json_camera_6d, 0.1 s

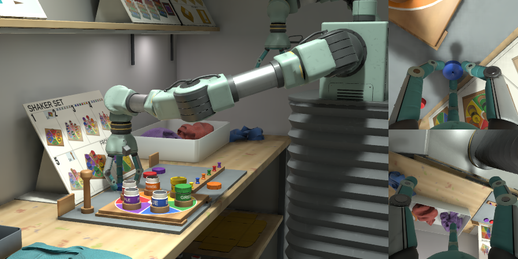R 303 -203 2088, 0 99 16, -50 14 -86, 142, tips 0 -82 147, 71 41 147, -71 41 147. L -206 156 1638, 0 99 16, -70 12 -71, 38, tips 0 27 147, 24 -14 147, -24 -14 147. Base. Camera 447, 0 -99 -16
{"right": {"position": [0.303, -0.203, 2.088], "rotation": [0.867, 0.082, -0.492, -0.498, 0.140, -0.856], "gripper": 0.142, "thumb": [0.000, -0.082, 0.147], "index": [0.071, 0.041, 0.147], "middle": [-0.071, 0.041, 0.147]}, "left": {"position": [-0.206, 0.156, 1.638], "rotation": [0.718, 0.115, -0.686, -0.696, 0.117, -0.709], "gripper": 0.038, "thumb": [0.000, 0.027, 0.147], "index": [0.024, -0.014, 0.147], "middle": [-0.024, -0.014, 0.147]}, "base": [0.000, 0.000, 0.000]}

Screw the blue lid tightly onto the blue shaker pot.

{"right": {"position": [0.302, -0.203, 2.088], "rotation": [0.867, 0.081, -0.492, -0.498, 0.141, -0.856], "gripper": 0.142, "thumb": [0.000, -0.082, 0.147], "index": [0.071, 0.041, 0.147], "middle": [-0.071, 0.041, 0.147]}, "left": {"position": [-0.207, 0.157, 1.638], "rotation": [0.718, 0.115, -0.686, -0.696, 0.117, -0.709], "gripper": 0.022, "thumb": [0.000, 0.017, 0.142], "index": [0.010, -0.006, 0.140], "middle": [-0.010, -0.006, 0.140]}, "base": [0.000, 0.000, 0.000]}
